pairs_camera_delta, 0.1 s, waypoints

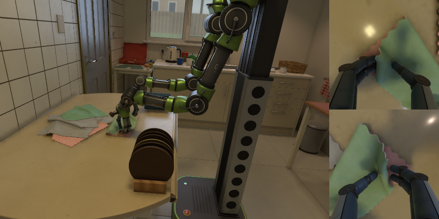R -228 41 1351, -7 93 36, 75 -19 64, 26, tips 0 -23 145, 12 21 146, -12 20 147. L -238 116 1162, -7 93 36, -66 -31 68, 31, tips 0 25 146, 12 -24 147, -12 -24 147. Base. Camera 1342, 6 -93 -36

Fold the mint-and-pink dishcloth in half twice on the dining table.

R: position x=+4 y=-1 z=+3 rotation rx=+0.1 ry=+0.7 rz=-0.1 grip=+27 thumb thumb_x=+0 thumb_y=-13 thumb_z=+0 index index_x=+0 index_y=+15 index_z=+0 middle middle_x=+0 middle_y=+15 middle_z=-1 | L: position x=+3 y=+1 z=-3 grip=+20 thumb thumb_x=+0 thumb_y=+10 thumb_z=-1 index index_x=+0 index_y=-10 index_z=-1 middle middle_x=+0 middle_y=-11 middle_z=-1 | base forward=+1 left=+0 turn_left=+0.0
